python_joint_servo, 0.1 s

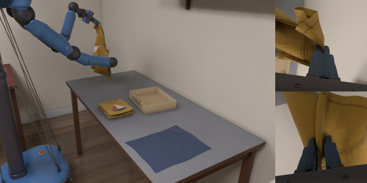R joints -6 40 37 75 -72 -99, 670 54 1003, 14 94 -32, -99 15 0, 18. L joints -13 37 122 -9 -103 -83, 650 113 1327, 83 -5 -56, 56 2 83, 3. Torso joints 774. Base. Camera -100 -1728 1553, 48 79 -38, 86 -52 1
right.servo_j([-0.107, 0.699, 0.638, 1.304, -1.259, -1.720])
right.gripper.move(0.018)
left.servo_j([-0.235, 0.641, 2.131, -0.149, -1.799, -1.453])
left.gripper.move(0.003)
torso.move(0.774)
base.move(0.000, 0.000, 0.000)

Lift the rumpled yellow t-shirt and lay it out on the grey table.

right.servo_j([-0.107, 0.704, 0.627, 1.306, -1.258, -1.725])
right.gripper.move(0.014)
left.servo_j([-0.235, 0.641, 2.131, -0.149, -1.798, -1.454])
left.gripper.move(0.000)
